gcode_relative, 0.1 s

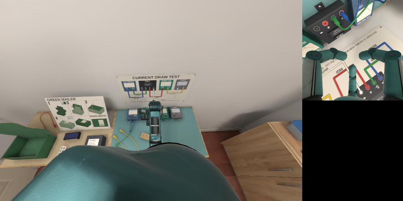R 433 274 171, 39 64 -66, 14 67 73, 32, tips 0 -23 136, 22 12 136, -22 12 136. Base. Head 31 54. Camera 92 38 847, 50 30 -81, 52 -85 0

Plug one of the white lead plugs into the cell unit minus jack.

G91 G1 X-1.7 Y-3.4 Z-1.6 A2.3 B2.3 C-6.0 S23.7
M100 (thumb) 0.0 -5.3 3.6
M100 (index) 7.4 4.2 4.8
M100 (middle) -7.3 5.2 4.8
